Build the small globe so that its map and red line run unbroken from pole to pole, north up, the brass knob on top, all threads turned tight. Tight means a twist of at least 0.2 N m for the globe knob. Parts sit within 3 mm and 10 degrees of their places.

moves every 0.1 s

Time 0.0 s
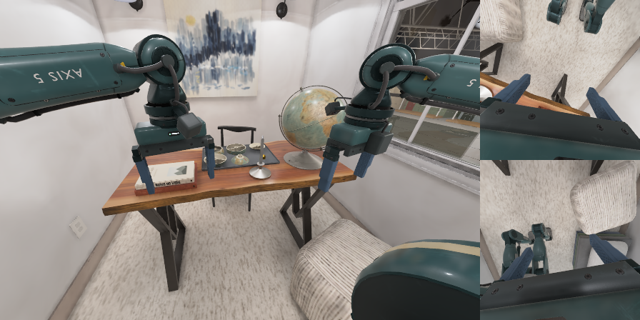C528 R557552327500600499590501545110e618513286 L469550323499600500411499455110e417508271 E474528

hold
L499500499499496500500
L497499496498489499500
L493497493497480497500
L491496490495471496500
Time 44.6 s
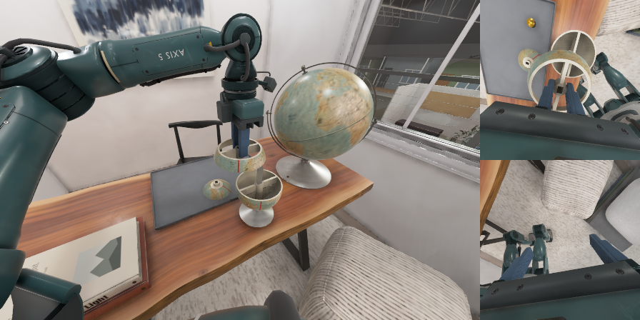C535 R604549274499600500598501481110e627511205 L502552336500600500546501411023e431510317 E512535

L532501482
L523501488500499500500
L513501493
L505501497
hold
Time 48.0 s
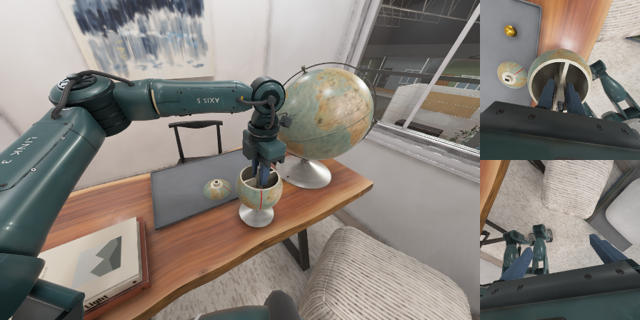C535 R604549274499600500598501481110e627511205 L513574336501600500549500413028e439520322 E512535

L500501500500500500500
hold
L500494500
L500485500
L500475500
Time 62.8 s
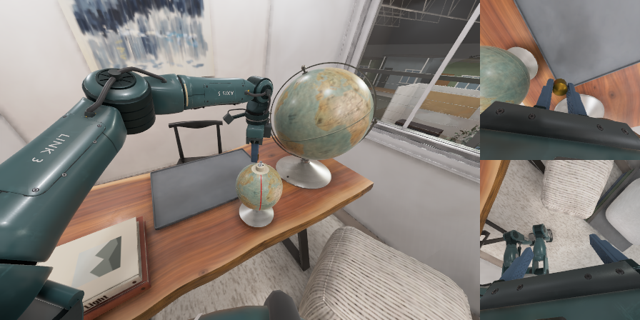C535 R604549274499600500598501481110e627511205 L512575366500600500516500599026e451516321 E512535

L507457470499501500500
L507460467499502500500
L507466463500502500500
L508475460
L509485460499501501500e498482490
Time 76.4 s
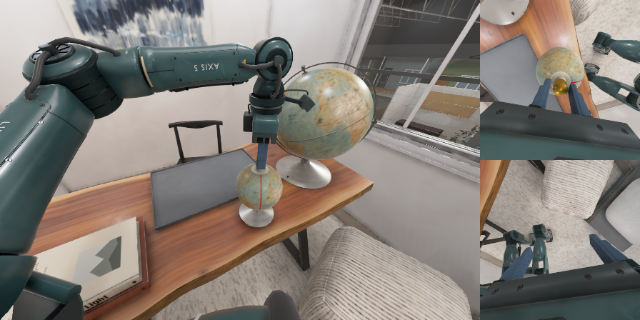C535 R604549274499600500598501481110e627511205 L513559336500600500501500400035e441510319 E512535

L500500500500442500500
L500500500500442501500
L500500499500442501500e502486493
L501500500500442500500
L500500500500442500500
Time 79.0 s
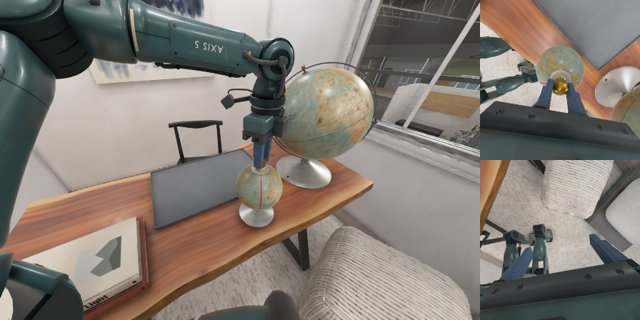C535 R604549274499600500598501481110e627511205 L513559336500600500560500580026e444494310 E512535

L500500501500558499500
L500500501500558499500
L500500501500559499500
L501500501501559499500e497512507
L501500502501558499500
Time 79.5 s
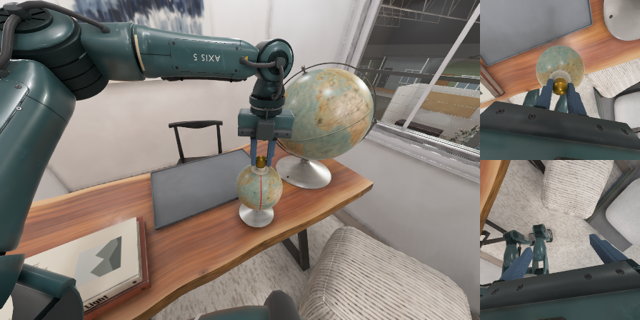C535 R604550274499600500598501481110e627511205 L513559336499600499598501482026e442502315 E512535

L501499502500559498500
L501500502500559498500
L501500501500559498500e498511505
L501500501500559499500
L501499501500559499500
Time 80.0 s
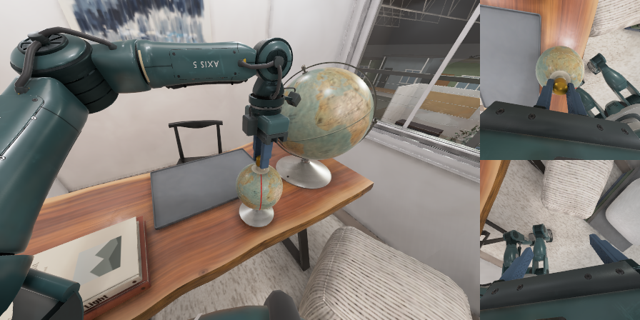C535 R604549274499600500598501481110e627511205 L512559336499600500528500404026e441508318 E512535

L501499501500559499500
L501499501500559499500
L502499501499558499500e500509504
L502499500499558499500
L501499500500559499500
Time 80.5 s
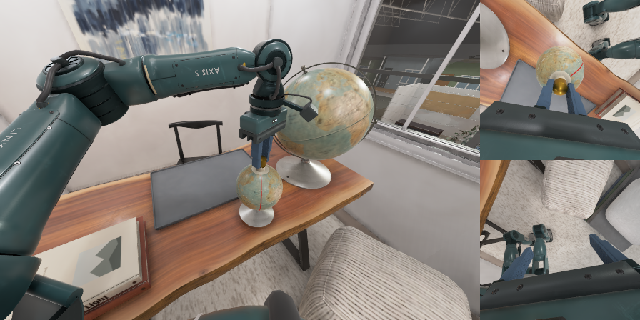C535 R604550274499600500598501481110e627511205 L513559336499600499427499432026e441515320 E512535

L501499500500559499500
L501499500500559499500
L501499500500558499500e501506502
L501499500500558499500
L501499500500557499500
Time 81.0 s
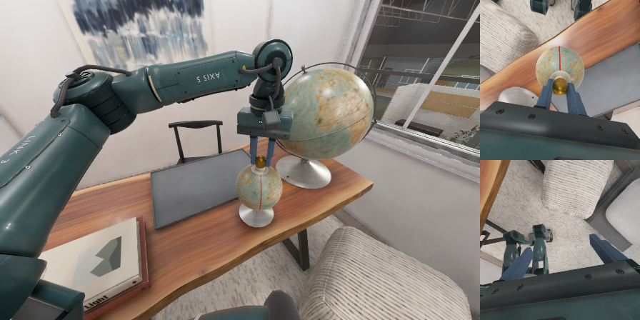C535 R604550274499600500598501481110e627511205 L513559336499600500407499536026e441520322 E512535

L501499500500551499500
L500499500500541499500
L500499500500524499500
hold
L500499501500501500500
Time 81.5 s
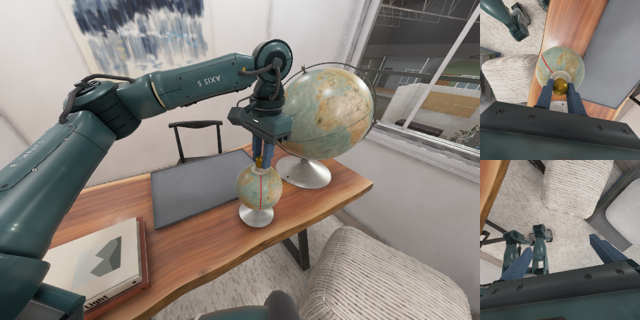C535 R604550274499600500598501481110e627511205 L513560336499600500444500583026e442522323 E512535

hold
L500499501500500500510
L500499501500500500509
hold
hold
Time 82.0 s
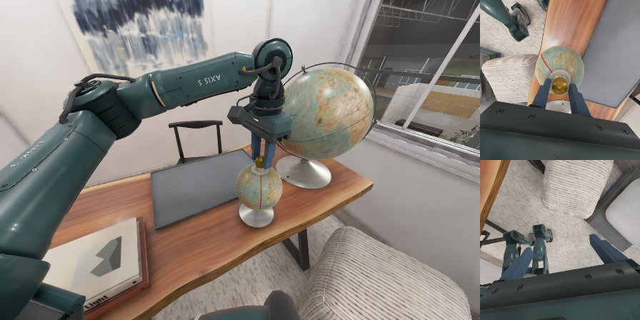C535 R604550274499600500598501481110e627511205 L513559336499600500445500583035e442522323 E512535

L500500499500497500500
L500500499500483500500
L500500500499466500500e498494498
L500501500499453500500
L500500500500445501500
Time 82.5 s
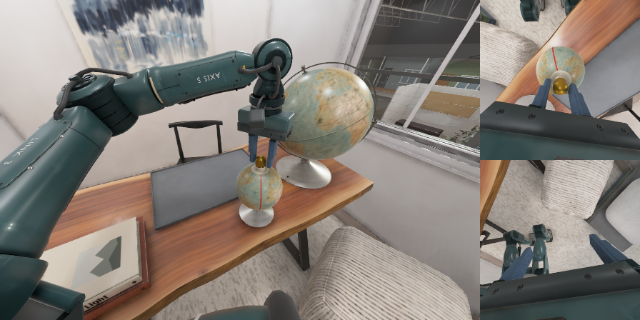C535 R604549274499600500598501481110e627511205 L513559336500600500408500540035e441520322 E512535

L500500500500443501500
L500500500500442500500e498490497
L500500500500442500500
L500500499500442500500
L500500500500442500500
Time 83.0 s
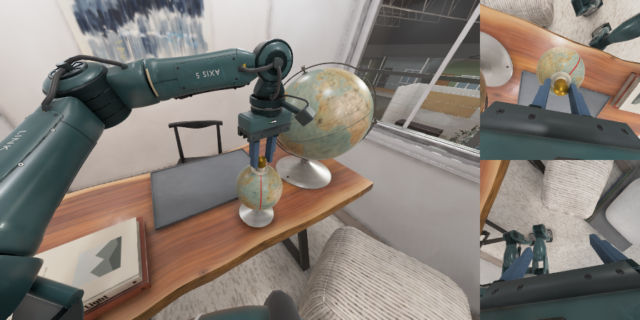C535 R604550274499600500598501481110e627511205 L513559336500600500423500436035e441516321 E512535

L500500500499442500500
L500500500499442500500e499488495
L500500500500442501500
L500500500500442501500
L500500500500442500500
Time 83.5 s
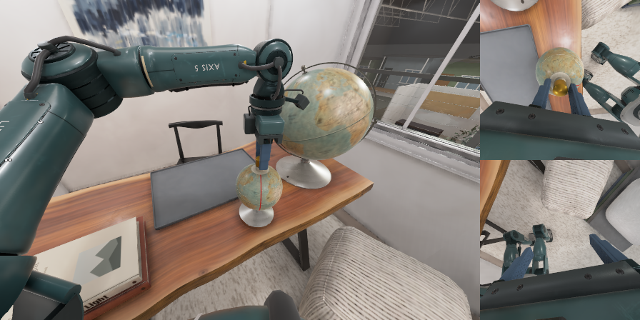C535 R604549274499600500598501481110e627511205 L513559336500600499523500403035e441510319 E512535

L500500500500442500500
L500500499500442501500e501487493
L500500500500442501500
L500500500500442500500
L500500500500442500500
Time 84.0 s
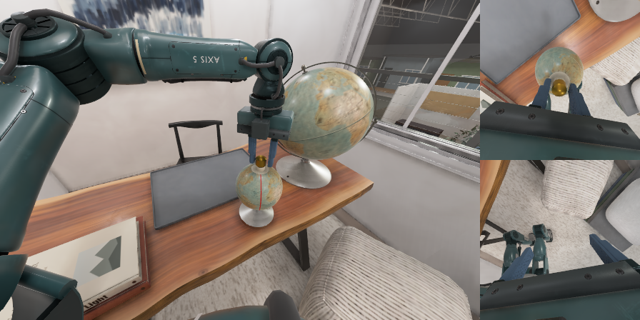C535 R604549274499600500598501481110e627511205 L513559336500600500597500477035e441503315 E512535

L500500500500442501500e503485492
L500499500500442501500
L500500500500442500500
L500501500500442500500
L500500500500443500500
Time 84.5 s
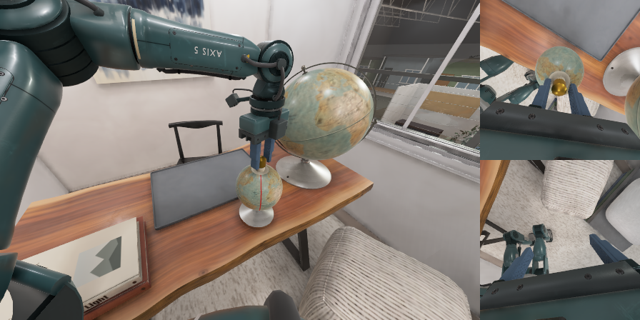C535 R604550274499600500598501481110e627511205 L513559336500600500564500577035e443496311 E512535

L500499500500449500500e506486489
L500500499499459501500
L500500500500476500500
L500500501500492500500
hold
